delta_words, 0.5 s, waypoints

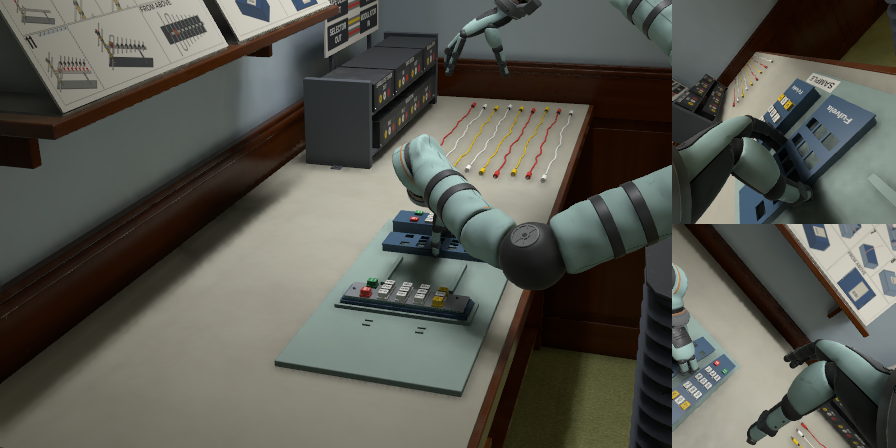R 244 335 1576, 0 100 0, -96 0 30, 81, tips 13 -10 103, 18 89 104, 3 90 105. L 170 604 1434, 1 100 2, -34 2 -94, 56, tips 13 -4 105, 18 -72 105, 3 -72 105. Base. Camera 1429, -1 37 93, 100 2 0

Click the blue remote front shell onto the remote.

R right 0 tipaway 0 L left 3 up 33 near 8 tipaway 1 close 17t500490500i500507500m500505500 B500500500
